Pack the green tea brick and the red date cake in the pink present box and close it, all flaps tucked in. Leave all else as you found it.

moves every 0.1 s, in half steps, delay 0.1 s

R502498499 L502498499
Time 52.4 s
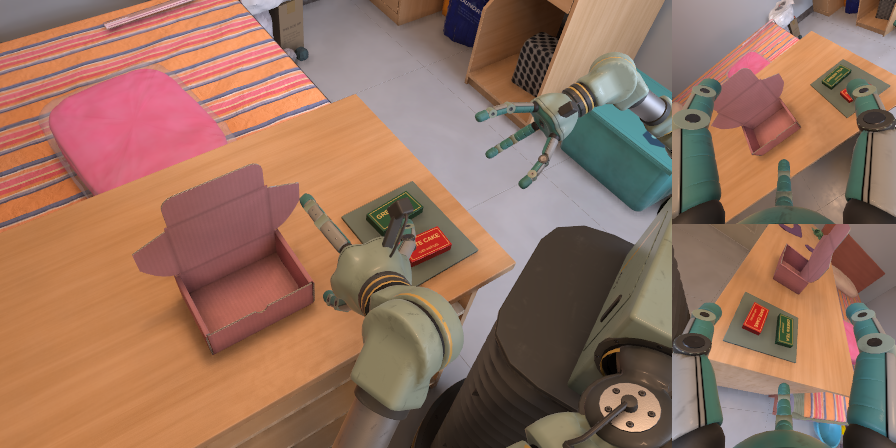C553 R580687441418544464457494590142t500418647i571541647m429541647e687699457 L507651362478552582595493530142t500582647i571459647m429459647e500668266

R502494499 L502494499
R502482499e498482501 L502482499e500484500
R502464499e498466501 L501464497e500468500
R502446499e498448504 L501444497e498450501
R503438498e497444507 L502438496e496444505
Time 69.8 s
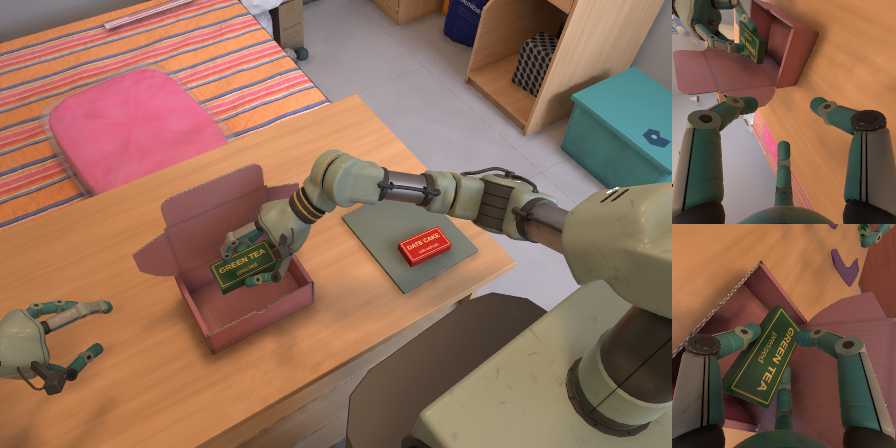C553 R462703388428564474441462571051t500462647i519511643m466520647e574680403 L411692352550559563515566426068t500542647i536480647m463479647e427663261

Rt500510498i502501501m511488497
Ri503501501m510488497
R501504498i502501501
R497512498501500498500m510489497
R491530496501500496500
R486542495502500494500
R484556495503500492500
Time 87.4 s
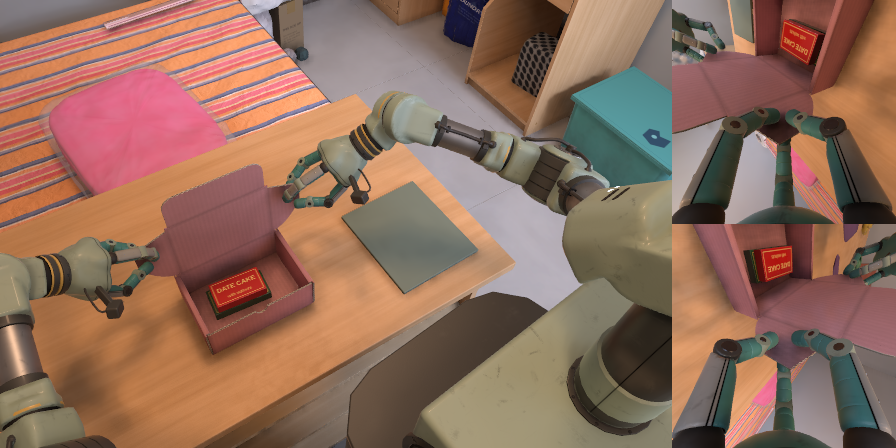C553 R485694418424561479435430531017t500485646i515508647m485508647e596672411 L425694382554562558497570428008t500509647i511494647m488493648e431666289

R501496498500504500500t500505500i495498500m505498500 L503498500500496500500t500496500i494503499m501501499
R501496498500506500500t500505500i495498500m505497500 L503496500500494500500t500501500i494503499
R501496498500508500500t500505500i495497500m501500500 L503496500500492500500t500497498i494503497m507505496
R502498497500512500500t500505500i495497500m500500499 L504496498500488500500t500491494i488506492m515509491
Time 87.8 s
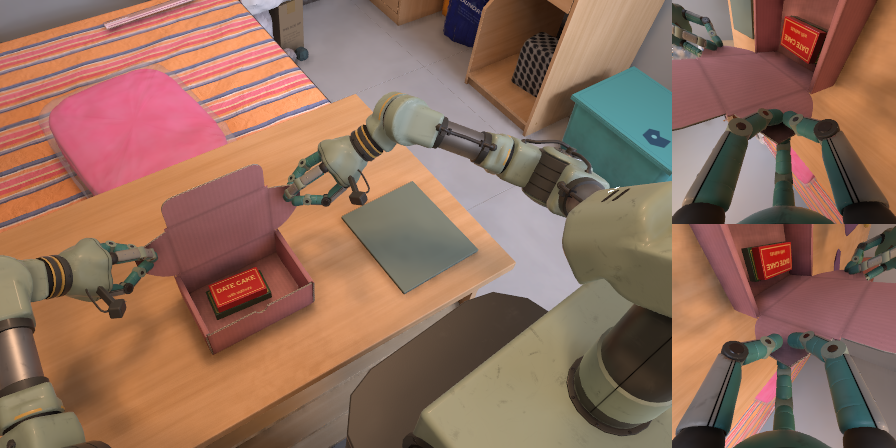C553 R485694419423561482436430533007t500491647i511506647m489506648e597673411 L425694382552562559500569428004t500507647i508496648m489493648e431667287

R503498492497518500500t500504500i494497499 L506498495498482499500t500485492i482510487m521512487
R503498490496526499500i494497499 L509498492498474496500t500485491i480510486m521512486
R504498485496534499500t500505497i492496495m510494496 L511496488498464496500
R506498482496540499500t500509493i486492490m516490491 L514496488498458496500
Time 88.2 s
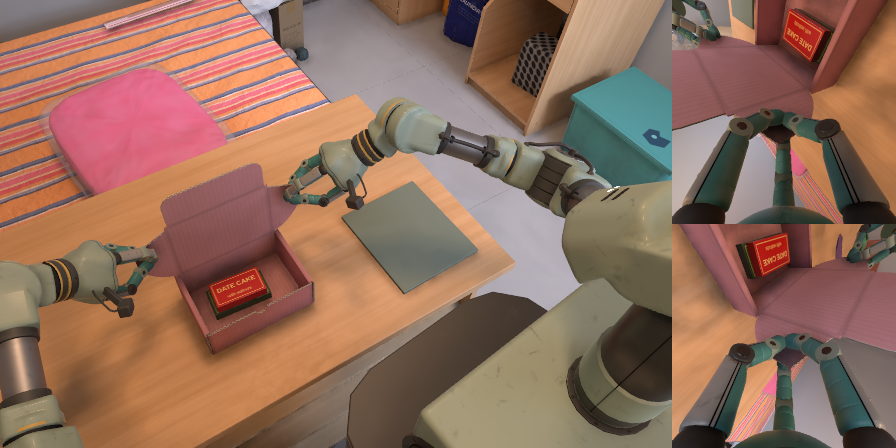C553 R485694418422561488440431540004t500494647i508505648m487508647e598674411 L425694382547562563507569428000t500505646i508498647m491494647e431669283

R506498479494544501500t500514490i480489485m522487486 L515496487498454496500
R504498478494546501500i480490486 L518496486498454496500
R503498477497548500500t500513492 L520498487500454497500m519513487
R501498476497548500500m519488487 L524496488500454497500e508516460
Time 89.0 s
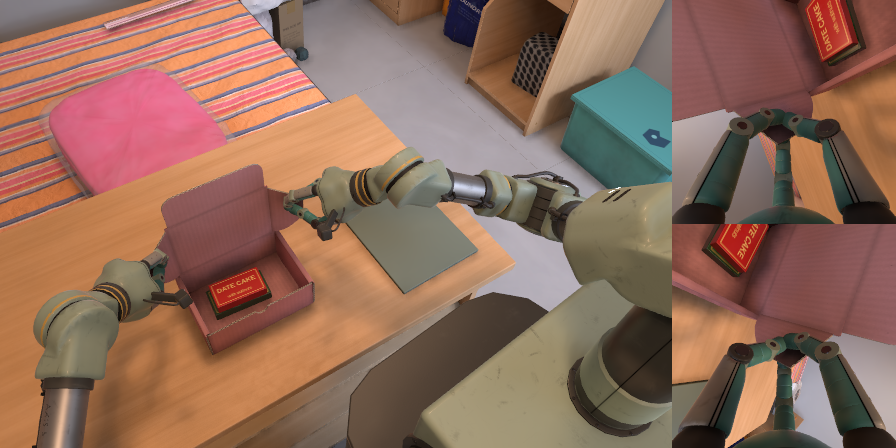C553 R485694411428562531473433570000t500496645i508503646m490506646e590686401 L431694378506562578550566444000t500505646i508498646m492494647e433675264

R485498463495542504500 L541498499502458494500
R482498464495536504500 L543498503500464493500
R479500464495530504500 L544500506500470493500
R481504465494524505500 L542502504500478493500
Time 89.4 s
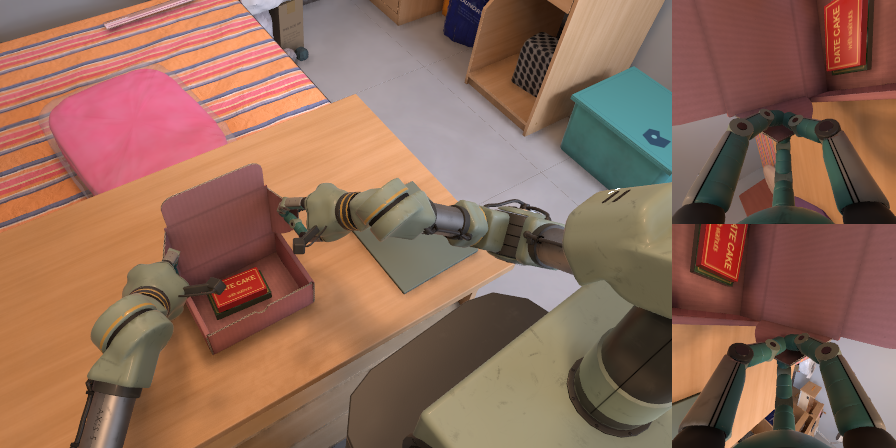C553 R483694406436561547494435576000t500496645i507504646m491505646e578694392 L437694378488562578565564459000t500505646i507497646m491494647e437681267

R485506466496516505500m519490488 L538506499502484494500
R491510468498510506500 L534510495502490497500
R499514472 L530514490504494498500
R505518471502500504500 L527518485
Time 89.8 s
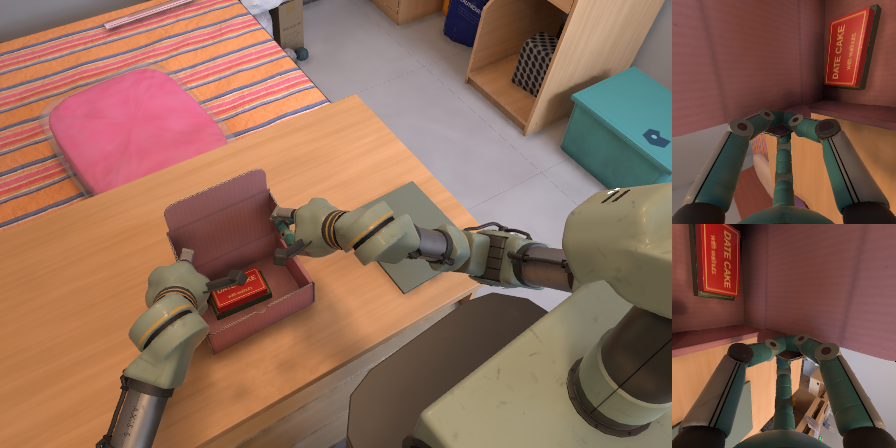C553 R481695401440560552503437577000t500495645i506504646m490505646e573697386 L442695378482561577570563467000t500506646i506497646m491495647e440685268

R509522472502498504500m519489488 L523524483504502501500
R511528473502496504500e525510497 L520528480504504501500
R512532474502494504500 L520532480504506501500
R511534476502494504500 L519534479504506501500
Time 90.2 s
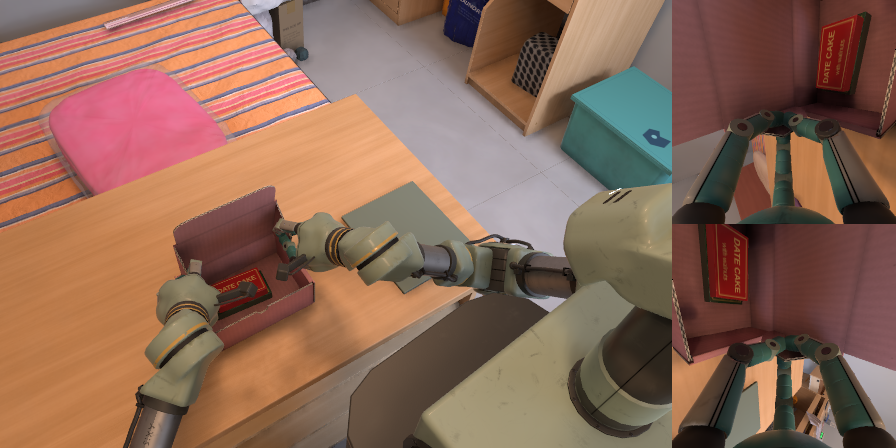C553 R482698398439557554507435576000t500495645i506504646m490506646e576701383 L445698375480558579570565471000t500506646i506497646m491494646e443689264

R513536477502492504500 L516536482503506500500
R512536481500492503500 L513538483503506500500
R511532486500492503500 L511534486503506500500
R508528489500494503500 L508528489503506500500
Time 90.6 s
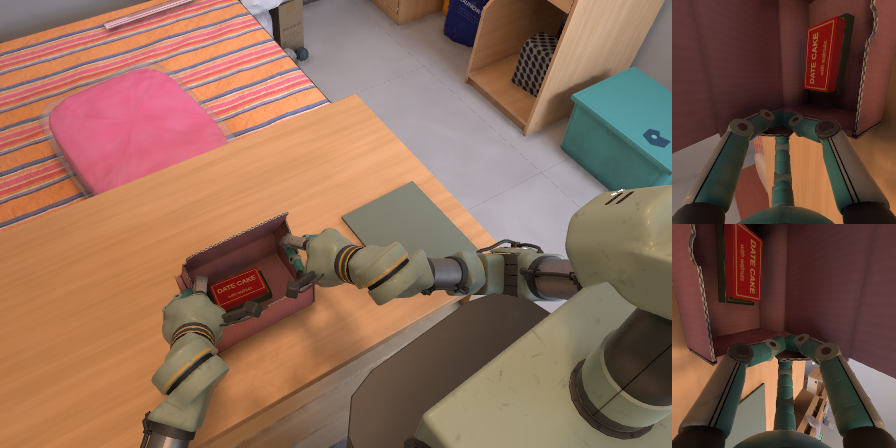C553 R485703394436554555507433574000t500495645i506504646m491507646e582703382 L446703371481554582569566472000t500506646i506497646m492492646e446691257

R506520492 L508520493
L505514496m519514487
hold
R499506494
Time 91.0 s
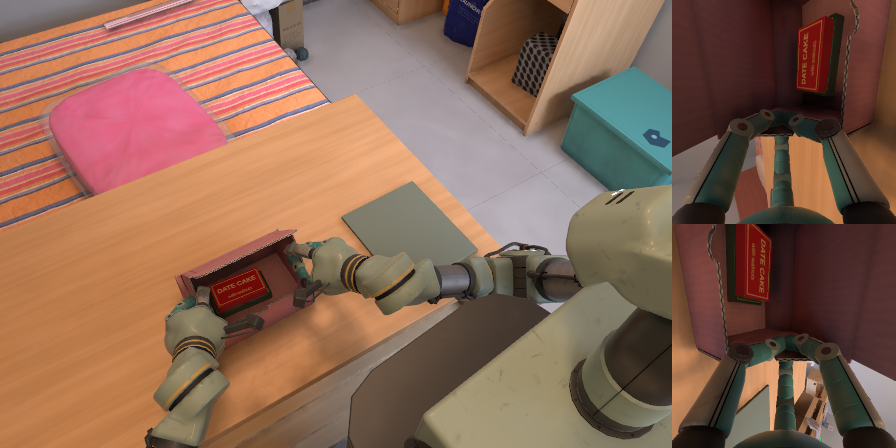C553 R486706393434552555508433573000t500495645i506504646m492508646e586704382 L447706370482552584569567473000t500506646i506497646m493492646e447692253

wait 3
Lt500488493i485508489m516513489
Lt500500497i496501495m505506495
Lt500513500i510494500m492499500
L506504499t500516501i514491501m487496501
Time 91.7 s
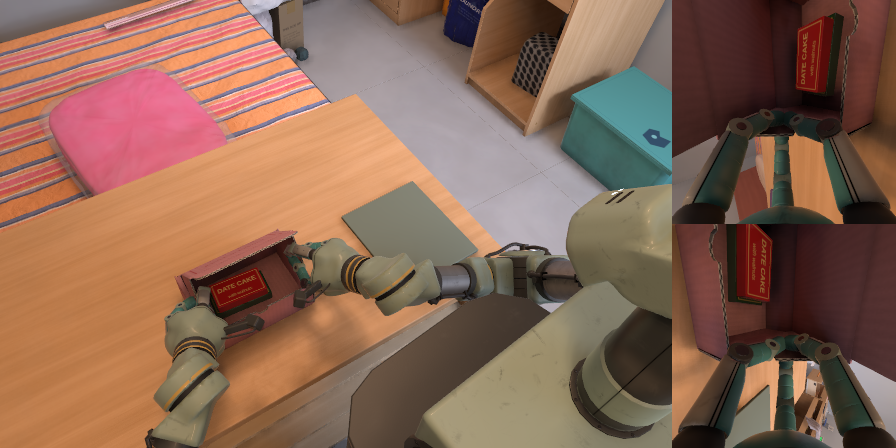C553 R486707393434552554508433574000t500495645i506504646m492508646e586704382 L447707370483552583569567472004t500509645i508497645m491492645e447692253

Lt500518502m486495502
Lt500509501
Lt500503500m496498500
Lm500500499
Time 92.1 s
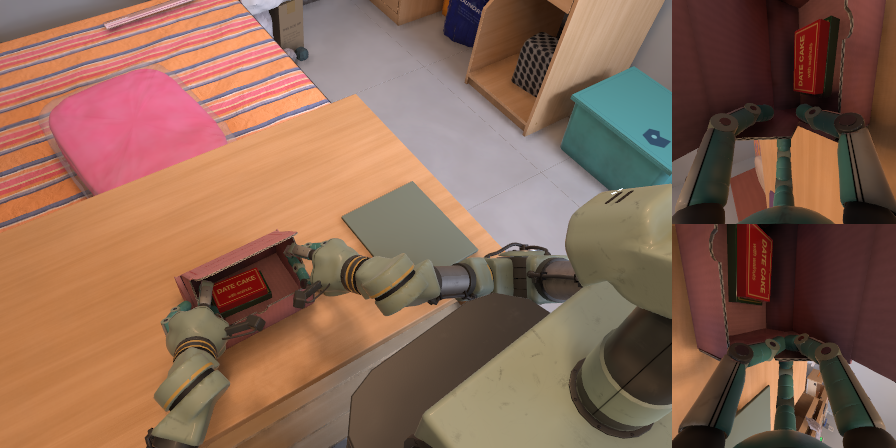C553 R486707393434552554508433574000t500495645i506504646m492508646e586704382 L447707370483553583569567471033t500525647i520489647m478487647e447692253

L501498498m501501500
L504494495500502500500
L508492486500504497500
L515488471499506494500
L515480454497510490500
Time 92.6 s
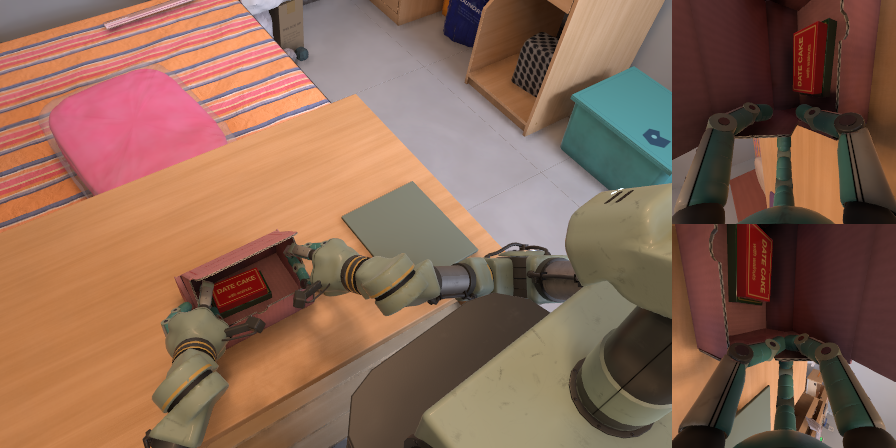C553 R486707393434552554508433574000t500495645i506504646m492508645e586704382 L448706367486554583569566469032t500524647i521488647m479488647e446691251

L512468438495514486500
L497454435491516483500
L482438441487518477500
L470416460485516473500
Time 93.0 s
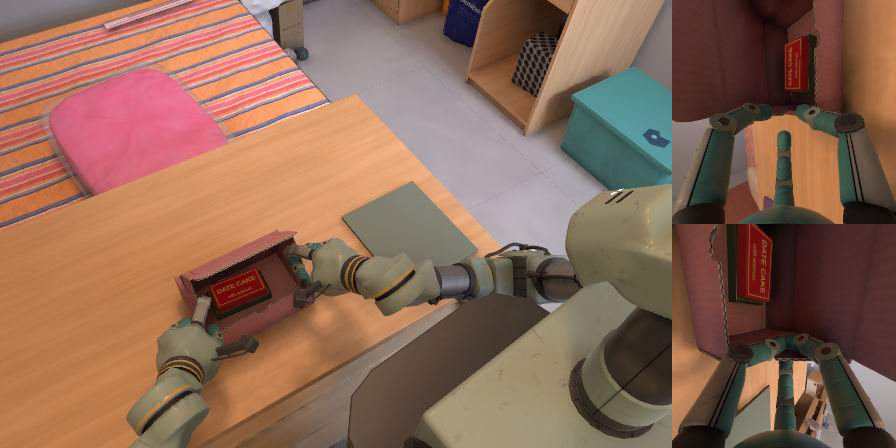C553 R486707393434552554508433574000t500495645i506504646m492508646e586704382 L450701358497557582572558462032t500524647i521488647m479488647e441681243

L467398480483512469500
R501504498 L482386504481506468500
L503386525480504467500
L530400543480500470500
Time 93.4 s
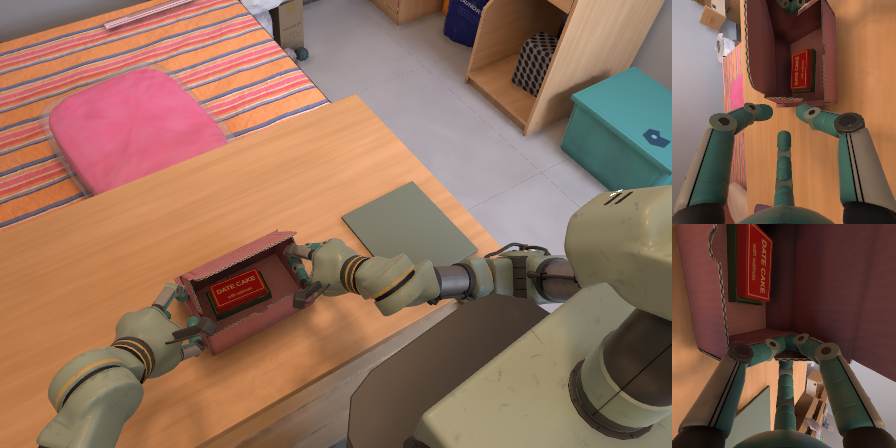C553 R486707393434552554508433574000t500495645i506504646m492508645e586704382 L445681355515566574579537451032t500524647i521488647m479488647e428659244

L552420557482498474500
L572446567484496478500
L587468577487496480500
L592486578489496484500e506514628
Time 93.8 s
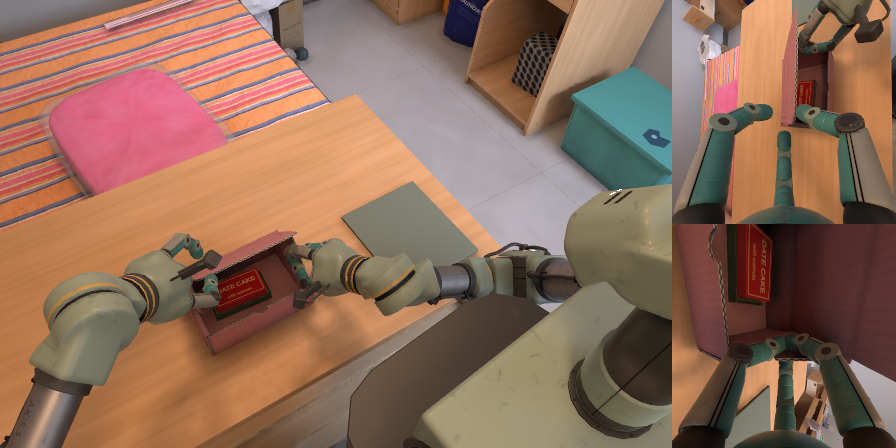C553 R486707393434552554508433574000t500495645i506504646m492508645e586704382 L456671367524570568584520450032t500524647i521488647m479488647e424656265

L587500571493496487500
L570508556494496491500
L552514540
L535512524
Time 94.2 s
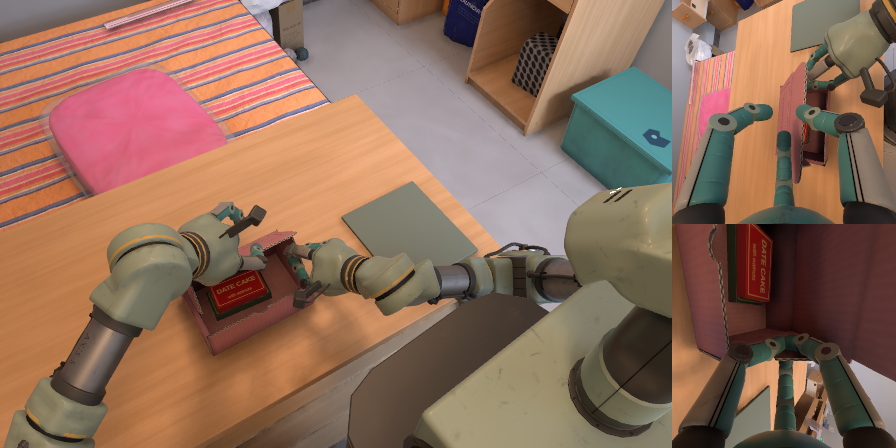C553 R486707393434552554508433574000t500495645i506504646m492508645e586704382 L469671377527571565586512451032t500524647i521488647m479488647e426658279

L520508513
L511504506
hold
hold
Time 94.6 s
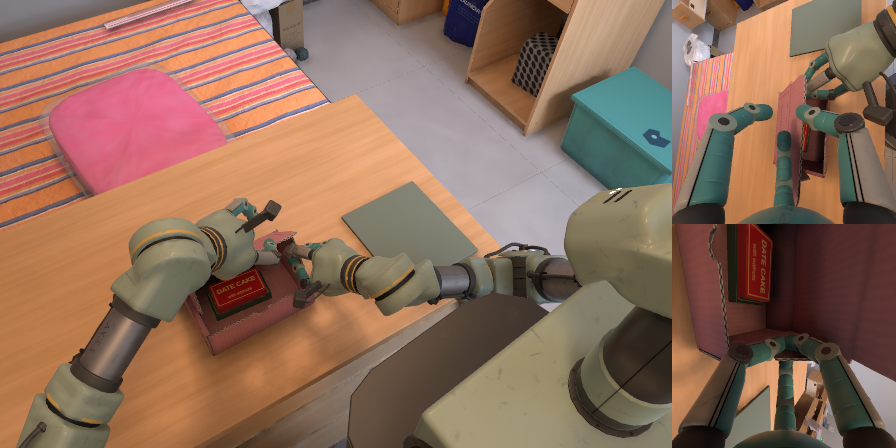C553 R486707393434552554508433574000t500495645i506504646m492508645e586704382 L472673380527571565586512451032t500524647i521488647m479488647e428660284

hold
Ri483490488m517487489 Lt500495500i496502500m504502500
Rt500506496i490494492m510491493 Li495503500m505503500
R501502498t500492500i503502498m498498499 Lt500494500m505503500
Rt500483501i513508500m489504501 Lt500494500i495503500m505503500
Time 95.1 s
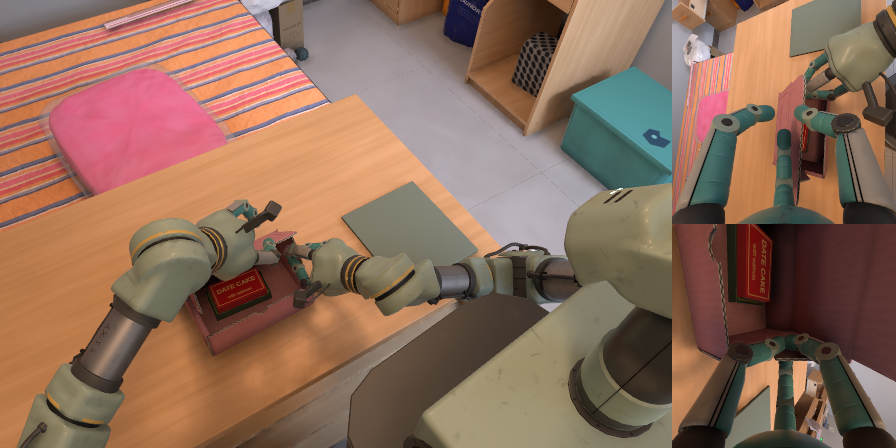C553 R486707393434552554508433574000t500494646i507503646m492507645e586704382 L472673380527571565586512451026t500522647i517490647m482490647e428660284

Rt500481501i513509501m487505501 Lt500493499i495502499m505503499
Rt500485501i512508502m487505501 Lt500496498m504502498
Rt500495500i506504501m494503501 Lt500492497i491505496m509505496
hold
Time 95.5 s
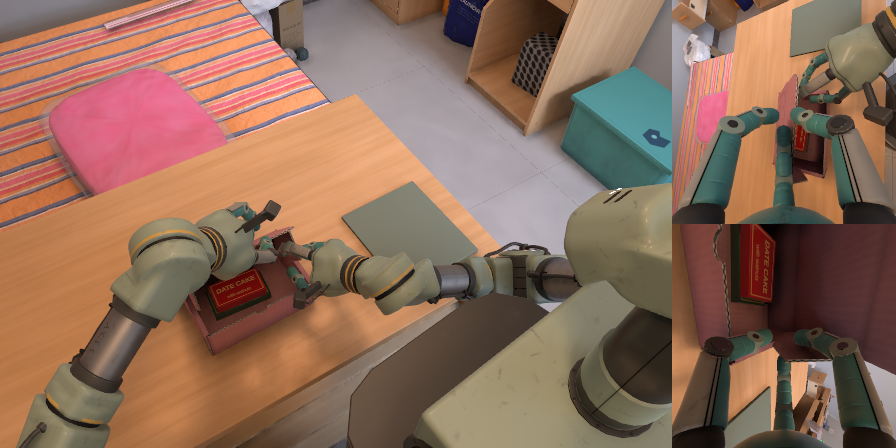C553 R486707393434553553506433574032t500475646i520512646m479512646e586704382 L472673380527571565586512451015t500517647i512492646m488492646e428660284

Rm501500500
R502496497 Lt500496498i498501499m502503499
R506492492500498500500 L502500497
R516488479497494500500e508498506 L505504494502502501500
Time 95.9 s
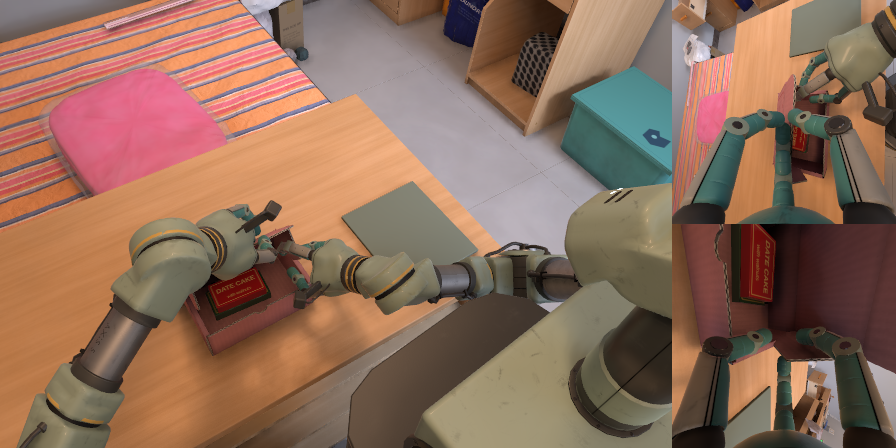C553 R486707393434553553506433574033t500476646i521512647m479512646e586704382 L472673380528571565586512451005t500514646i507496644m493494644e428660284

R526486469493492502500e521500506 L508508489500502503500
R544486463488488503500e542498512 L511512486502504504500
R557486468481484505500 L512514484501504506500
R568488487477480507500 L511512486502504504500
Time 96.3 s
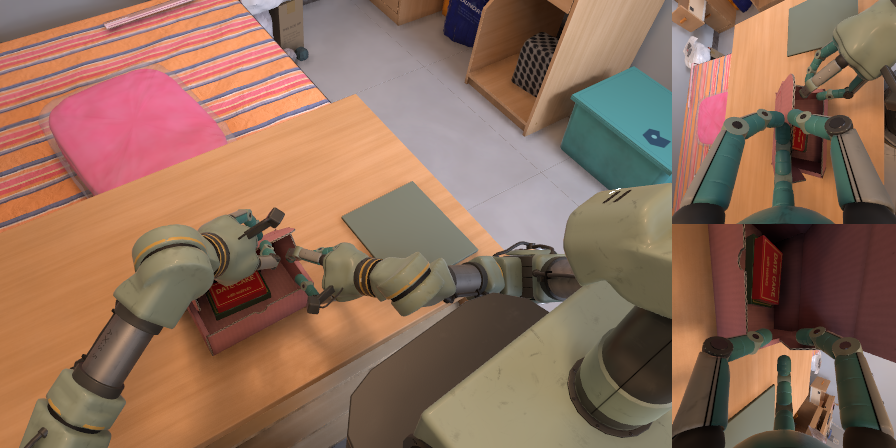C553 R491705387430554547503437578033t500476646i521512647m479512646e589704383 L473675378528571565585513449004t500513645i507496644m494495644e428661283

R570490511470478510500 L508510489502504504500t500497499i498501499m501502499
R561492539467478510500 L508512489504504505500t500497499
R545490560463478509500 L509516484505508506500
R520488573460480507500 L513526477508512509500
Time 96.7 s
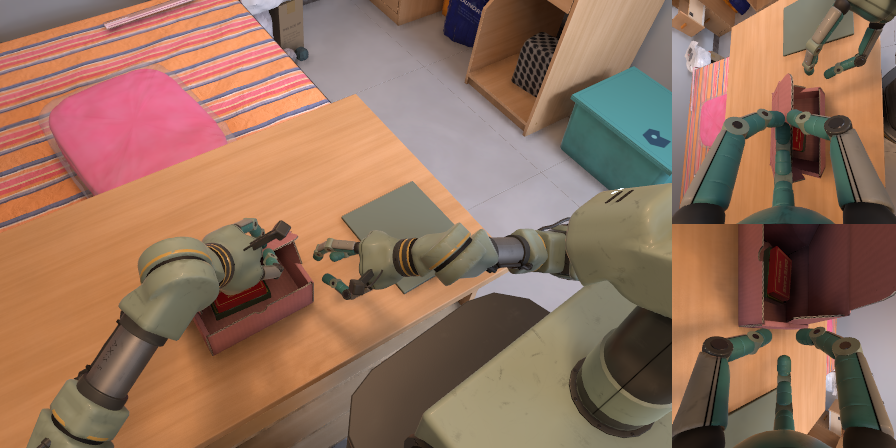C553 R503704391422558523493455589033t500476646i521512647m479512646e612694394 L475678375527570566583518447003t500512645i507497644m494495644e428663280

R498484582456482504500 L513534473512516511500
R480482585456484502500 L517542468513518513500i499500500
R473480585459486501500 L518544466512520514500m500501500
R474482573464488500500 L516540469512518514500t500499500
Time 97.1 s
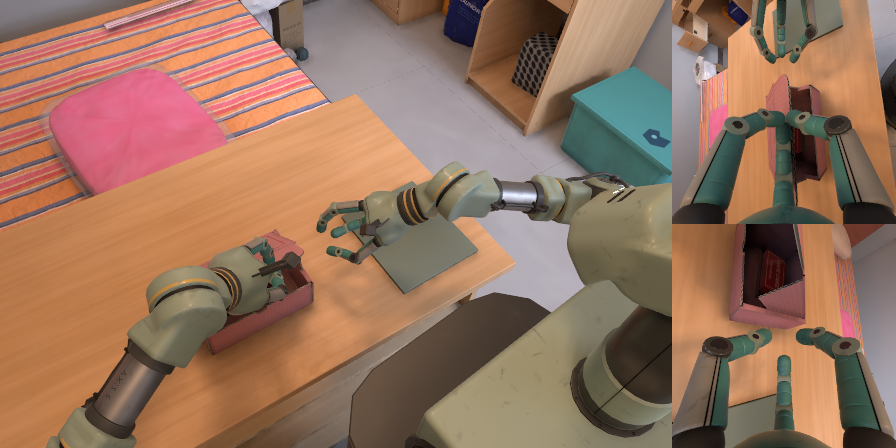C553 R501702405420559499484480597033t500476646i521512647m479512646e617679406 L478684370530568567575527440003t500512645i508497644m494495644e430669273

R479484557473492499500 L512532474510514510500
R486490535481494498500 L509520482508510506500i499499500m499501500
R492494517488496499500 L506510489505506504500i500499500m499500501
R498496506 Lt500500501i501499501m498500502
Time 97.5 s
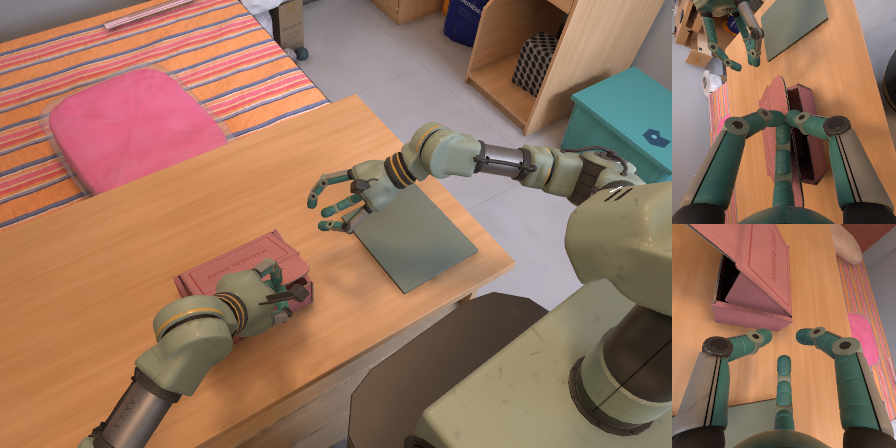C553 R498700413420559488480493598033t500476646i521512647m479512646e614673409 L479689367531566569569534436003t500511645i508496644m494495644e431672268

L502500497t500501501i501498501m497500502
hold
Li502498501m496499501
Lt500501500
Lm496499501
hold
R500498497
Lt500501501i502499501m495499502
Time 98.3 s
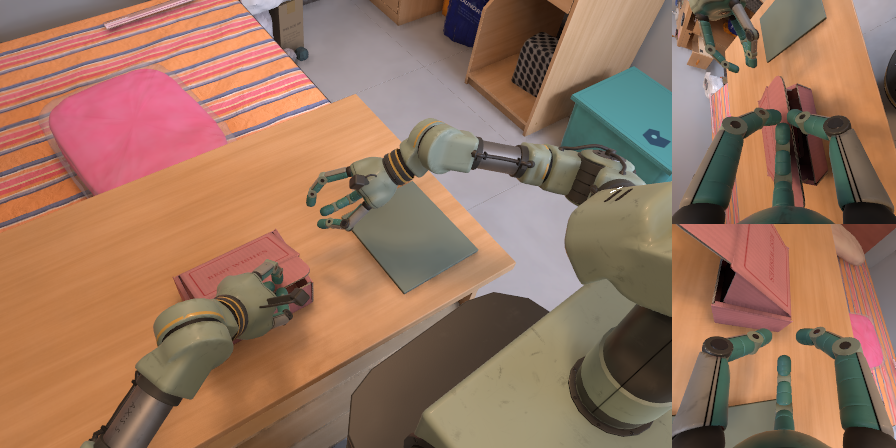C553 R497700414420559487480494598033t500476646i521512647m479512646e613673410 L480689367531566569569534436009t500513646i511493646m492493645e432673267

R500498497 Lm494499503
Lm493499503
hold
Lm494500502
hold
R494496501497500500500t500491500i508504500m492504500 L502500497500502503500
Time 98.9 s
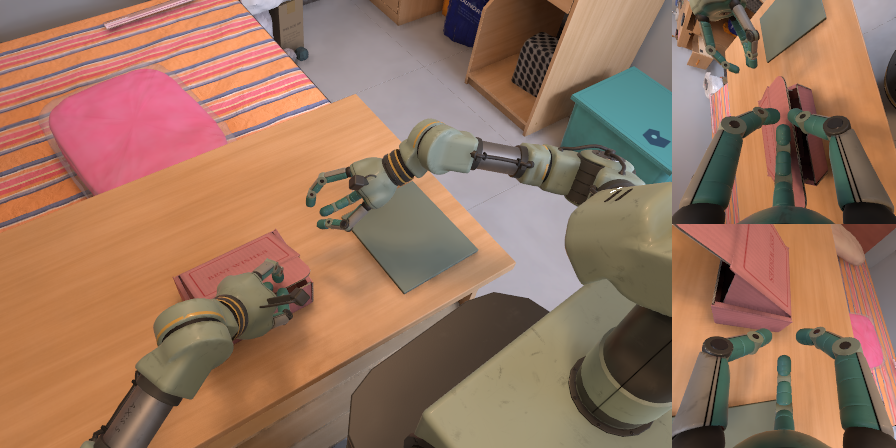C553 R497700414420559487480494598033t500476646i521512647m479512646e613673410 L480689367531566569569534436012t500514647i512493647m488493647e431673267

R484496505494498498500t500483500i515508500m485508500 L503506492502504504500m495500501
R462496516488494496500t500478500i520511500m480511500 L506516489505508506500
R438496525480492493500 L507528485508512509500m496501501e514526475
R414498530473490489500 L509538482512518514500
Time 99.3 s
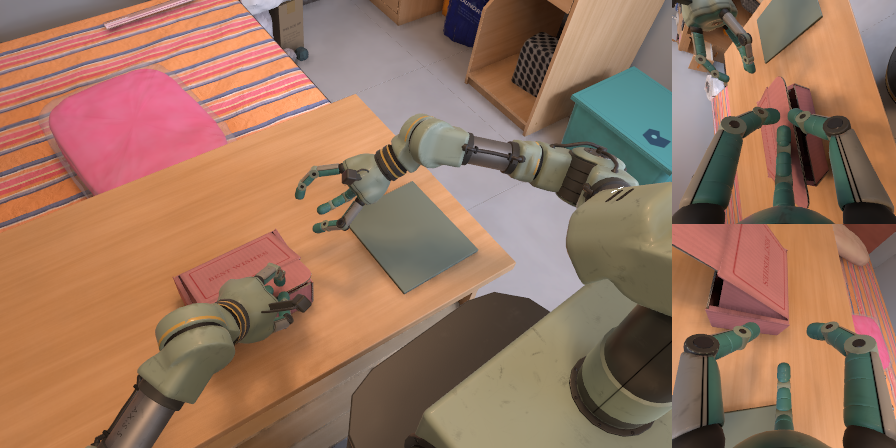C553 R493700415421559482478499597067t500457647i536521647m464520647e610672411 L480691366531565569566538435013t500514647i512493647m487492647e432673266

R396500524468488486500 L509550479515522519500
R388502505469488484500 L509556479519524525500m498501501
R386504481472490484500 L509560479521526526500
R392510460477494485500 L507560480521528526500
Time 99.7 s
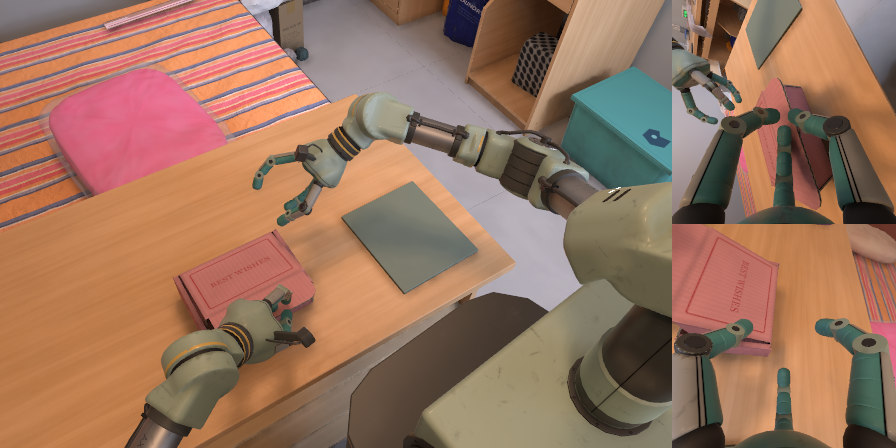C553 R474700418429561465471520594079t500453646i541524647m459524646e585669412 L482700363533563571551551431013t500514647i512493647m487493647e435679259

R400512449480496487500 L505560484522530527500m498501500
R416516446483496487500 L505554486523530530500m499501500
R433516449486498489500 L503548490523528530500
R452516458489498492500 L503540492523526530500
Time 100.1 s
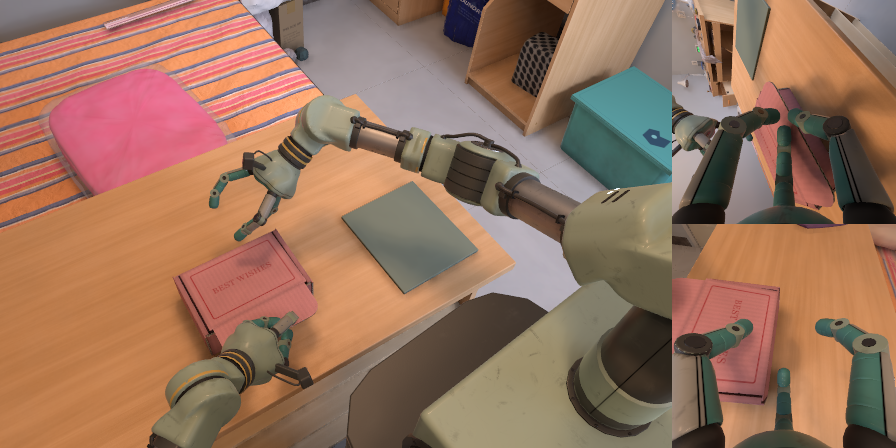C553 R457703409436561454470535589080t500452646i542524647m459524646e561665406 L482711360536559573528568432013t500514647i512493647m486492647e439682252

R469516464492500494500 L501534496523526530500m500502500
R482512471494500495500 L501528498523526533500
R490510477495500496500 L499528502523526533500
R494506485497500498500 L498526503523526533500m499504500
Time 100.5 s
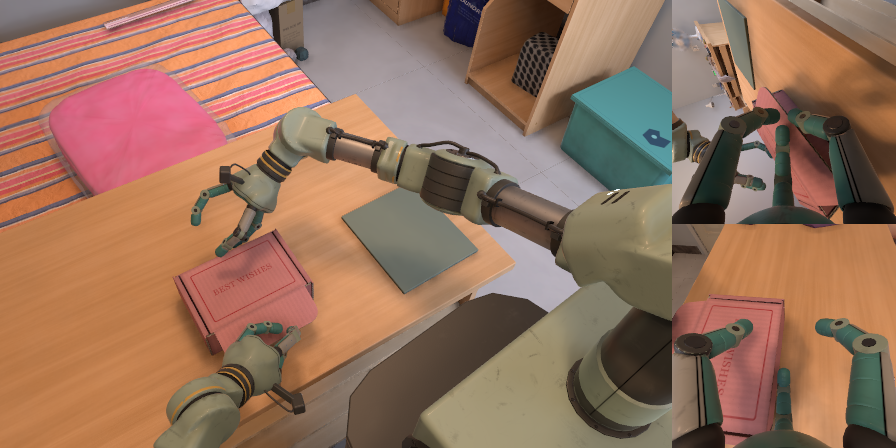C553 R451706403439562451472541587080t500452646i542524647m459524646e550664400 L482717359537555575503580440012t500514647i512493647m489491647e440683248

R497504490 L496526505523524533500m498504500
L496522505523524530500m497505500
L497520508521522529500
L494516508518518526500m496506501
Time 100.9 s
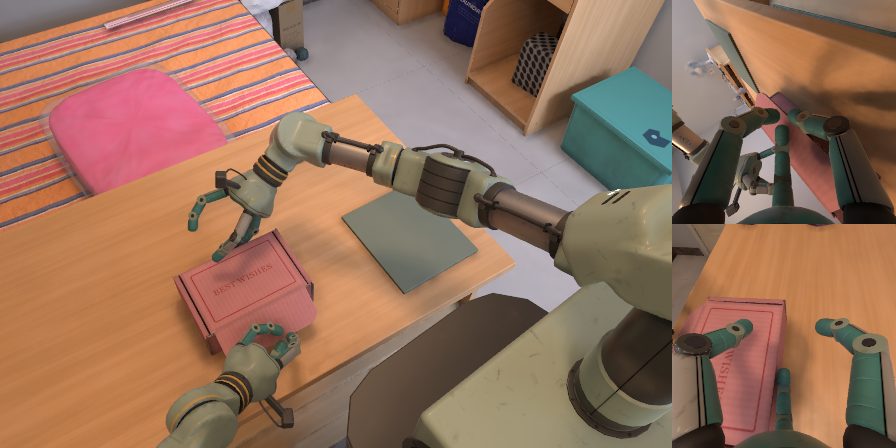C553 R450708401439562450472542586080t500452646i542524647m459524646e548664399 L481721360538551577479586454012t500514647i512493647m489491646e440683247

L496512509514514521500
L494504511509510514500
L493496512506506509500m496507500
L492490514502504507500
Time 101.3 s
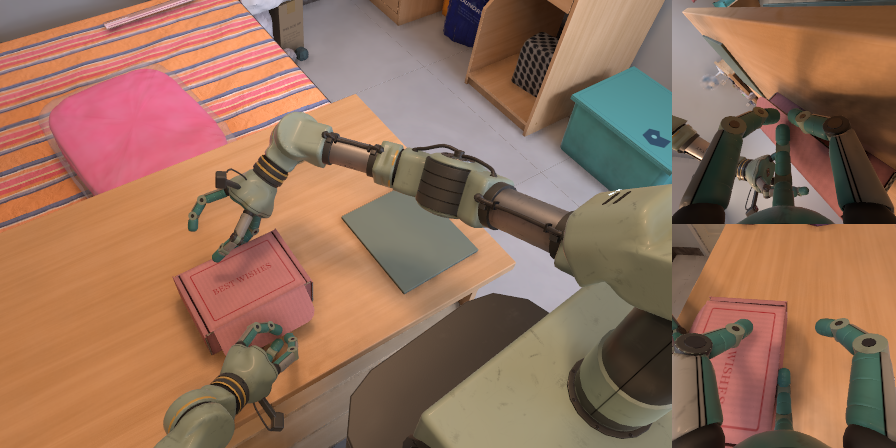C553 R450708401439562450472542586080t500452646i542524647m459525646e548664399 L480722362539549578464586464011t500514647i512493647m490493646e439681249

L493484512502504507500m494505501
L495476514504504508500m494504501
L496468512506506509500
L496460512506506509500t500498499m494501502
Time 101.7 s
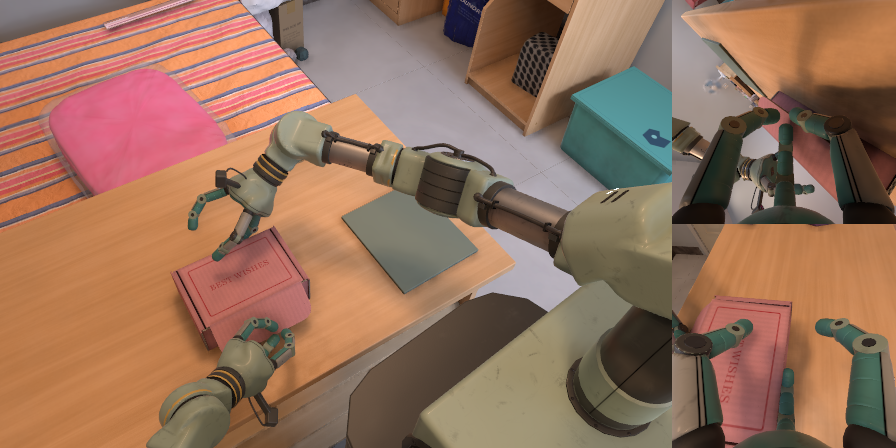C553 R450708402439562450472542586080t500452646i542524647m461529646e548664399 L479721363539549578460585467012t500516648i512493647m489497646e438680250

Rm497495501 L492454514506506509500t500497498m494500502
Rm496493501 L492452517505504506500t500496498m494499502
Rm496492501 L491450521505502506500m494498502e491488518
Rm496490501 L490454523t500496498e491490521
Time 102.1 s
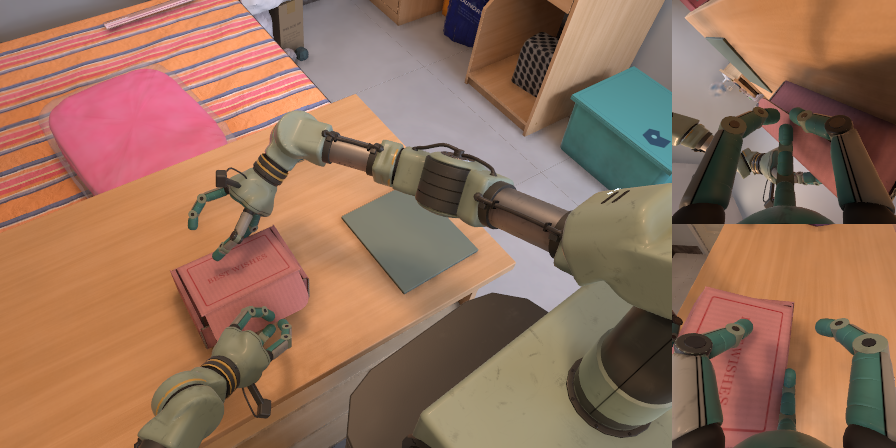C553 R450707402439562450471541587081t500452646i542524647m462531646e548664399 L477714365539549578454584470012t500516647i512493647m488496646e435677252

Rm495490500 L488460526t500496498m494498502e491492526
Rm495489500 L487470527502500501500m494498503e491492528
Rm495489500 L488480529t500496499
Rm494488500 L491490526
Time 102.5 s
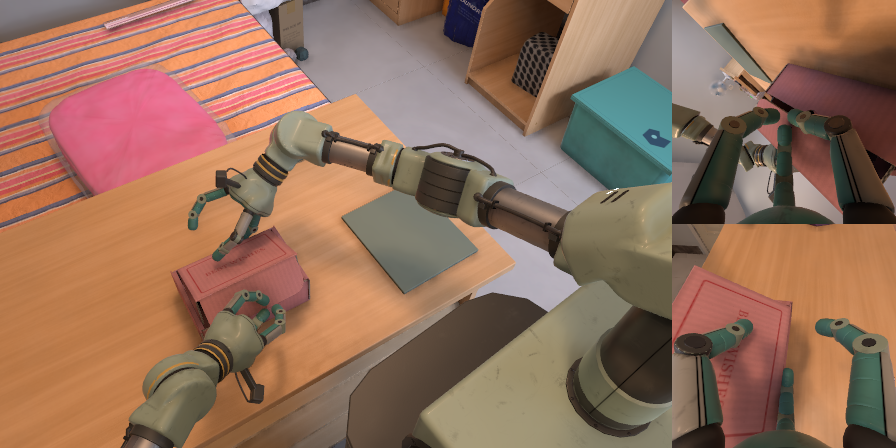C553 R450707402439562450471541586080t500452646i542524647m460527647e548664399 L475708369539548578453584472011t500513646i512493647m488494646e434675254

Rm494488500 L491496521m494499503
L495500514500500500500t500499500m494499503
Rm495490499 L497498510t500502501m493499503
hold
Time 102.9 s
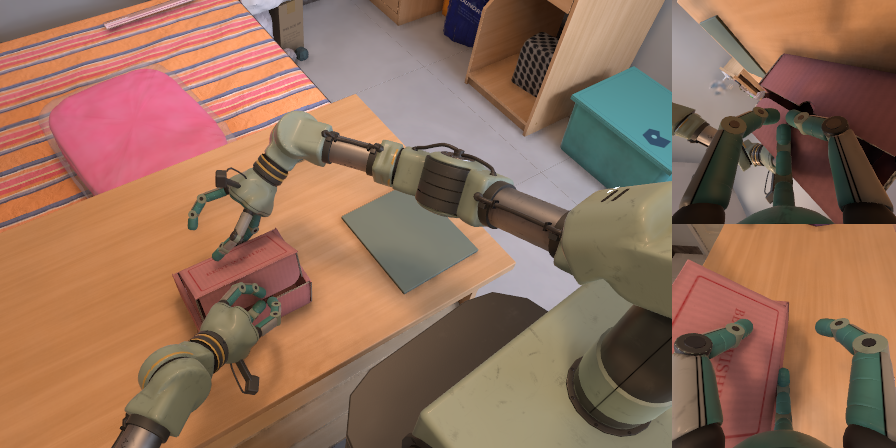C553 R450707402439562450471541587080t500452646i542524647m458523647e549664399 L473709372539548578453584472010t500512646i512493647m489493647e433675257

Rm496491499 Lm492499502
Lt500501500
Lt500501500m492500502
Rm497491499
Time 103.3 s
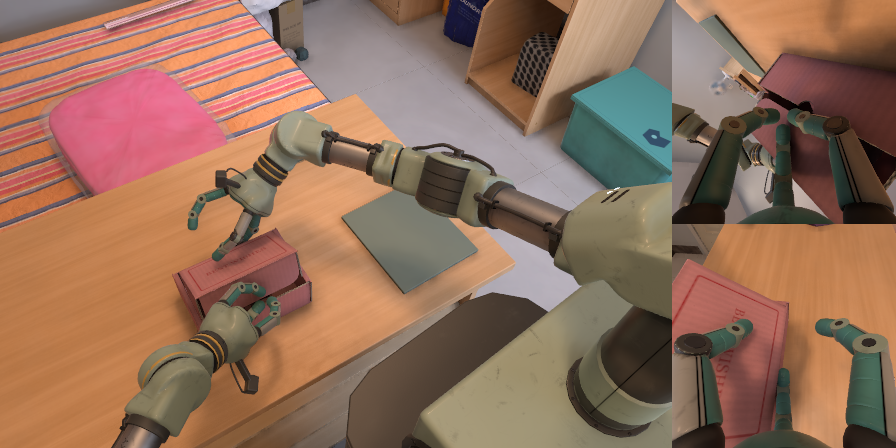C553 R450707402439562451471541587080t500452646i542524647m457523647e548664399 L473708372539548579453584472012t500513647i512493647m489492647e433675257

hold
Rm497492499 Lm492501501
R506498492502496501500m497492500
R507498490508492506500 L502496507
R508498489514486511500
R510498487516482515500 L501498506m492501502
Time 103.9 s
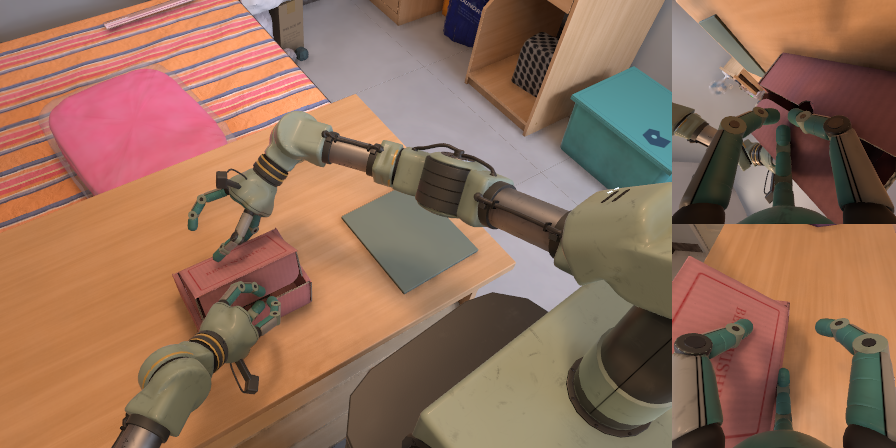C553 R450707402439562450469539587080t500452646i542524647m458523647e549664399 L473708372539548579453584472012t500514647i512493647m488492646e433675257

R511498488519480517500m498493500 L501498506
R513500487521478519500 L502500504m492502502
R513500487521478519500m499495500 L502502504
R514504488521478516500 L504502501
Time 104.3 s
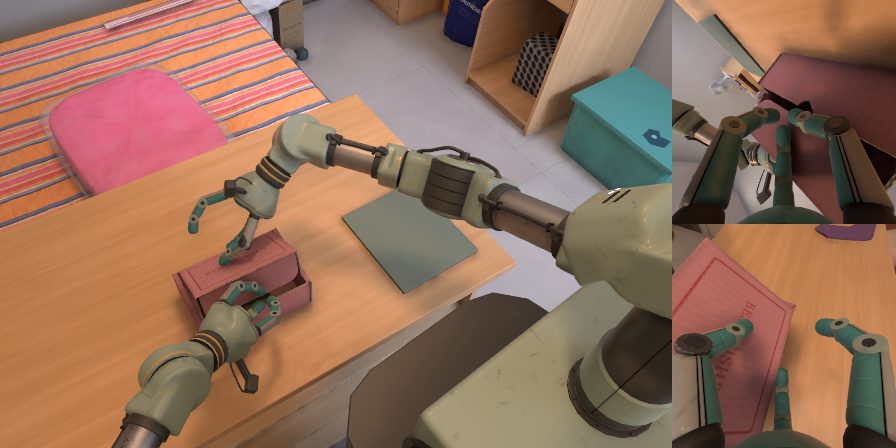C553 R451707400438561451454522586080t500454646i542524647m455521647e552667400 L473709372539548579452584472012t500514647i512493647m488493646e433675258

R517508491521480516500t500496501 L504500498
R517512491523478515500m502496499 L507494490
R519514492523478515500t500493501m503496499 L506488482
R519514492525476517500t500492501m503497499 L505480471498498499500m491497503
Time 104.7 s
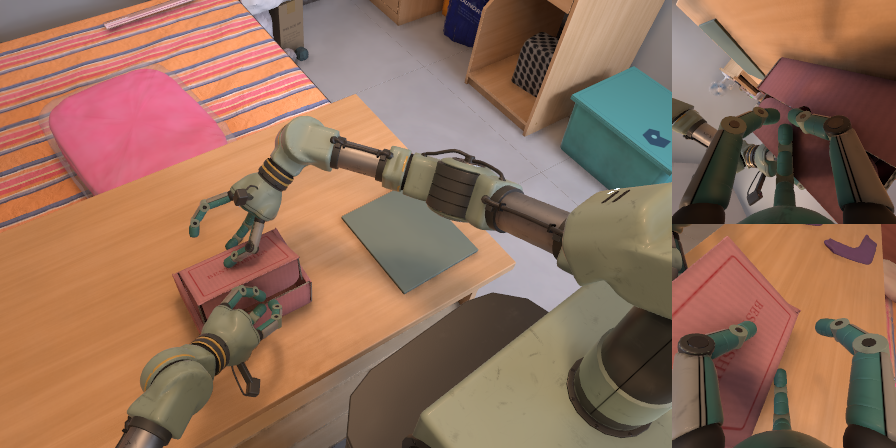C553 R452707399438561451442507581078t500457646i542524647m455520647e554669400 L474710370539548578453583472011t500514647i512493647m489496646e434675256

R520514493524474518500t500491501 L498474460497496498500
R516508495525474519500m501499500 L489468452495494496500m498498501
R515506497525476519500t500496500m501500500 L477462447492490497500m505499499
R514506495522480517500m502503500 L472462451491488496500m507500498
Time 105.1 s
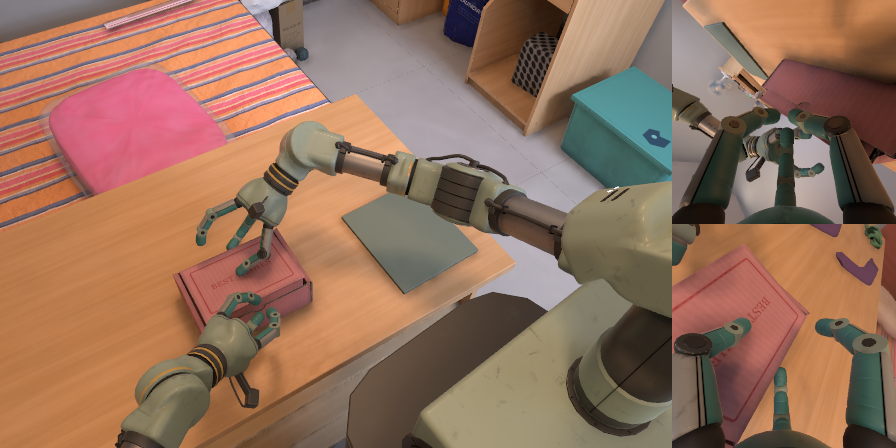C553 R455709398439561450431488571081t500449647i542524647m458518646e557671400 L472706363537549579455584469016t500514647i512493647m481493648e432670248

R512506497519482515500t500501499i496498499m505503500 L469464459489486494500
R510506500514486511500t500506499i492495499m508500499 L473472472492488494500
R507502500510490507500t500502500i501500500m499504500 L482478484495490496500
Rt500502501i503502501 L492488491
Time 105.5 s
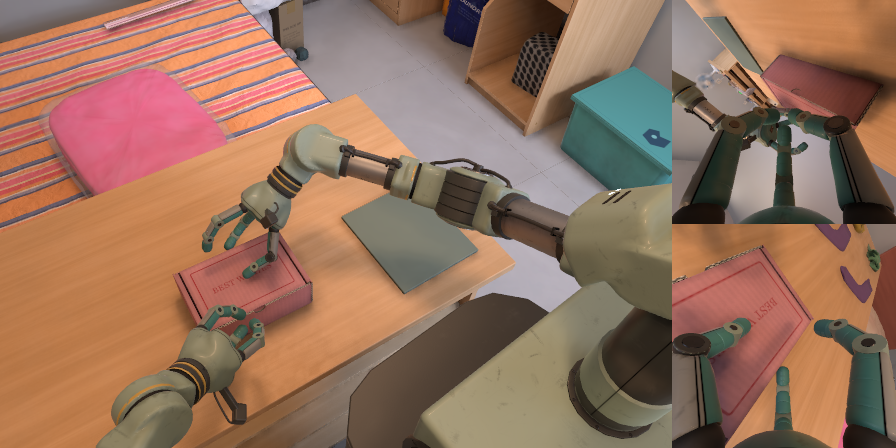C553 R456710397438561450426476562076t500451646i539522646m462521646e558673400 L467701357533552579460583462013t500514647i512493647m487493647e431664242

R504500501 L498494496498498499500
Rt500499500 L501498498
hold
hold
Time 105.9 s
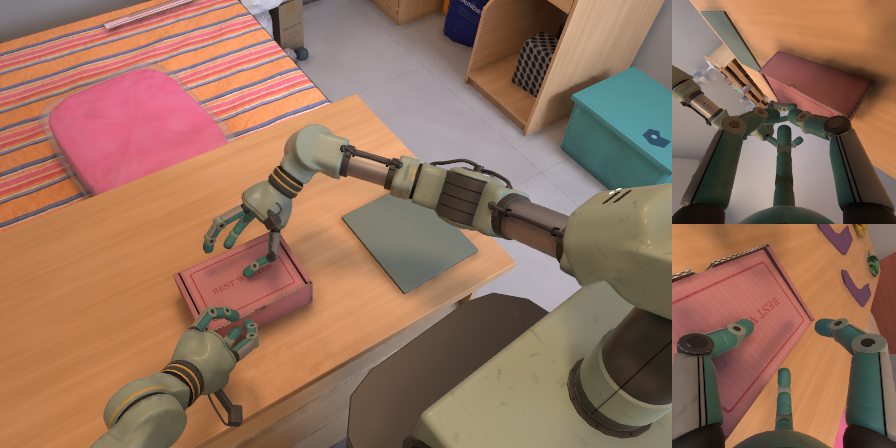C553 R456710397439561450425474560079t500453647i541524647m459524646e558673400 L465700356532553579461583460012t500514647i512493647m487493647e430662241

Rt500498500
hold
L504498501
L506498502
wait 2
Rt500497501 L503496500
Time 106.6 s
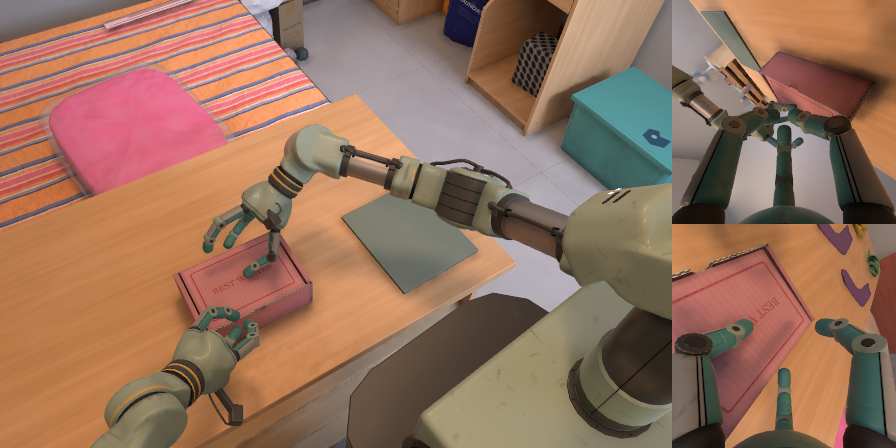C553 R456710397439561450425474560079t500453646i541524647m459524646e558673400 L466700356532553579461583460012t500514647i512493647m487493647e430662241

hold
R504498501t500493501i503502500m496502501 L501496498t500504500i504498500m497498500
R505490504t500483500i511506500m489506501 L495490494t500513500i511494500m489493500
R508476506502500501500t500481499 L486482489498496499500t500520500i518490500m482489500
R519456512503500502500t500482498e520480523 L469472481497494500500t500524500i522487500m478487500
R533436520504502505500t500494499 L455464473496490499500t500527500i524486500m476486500
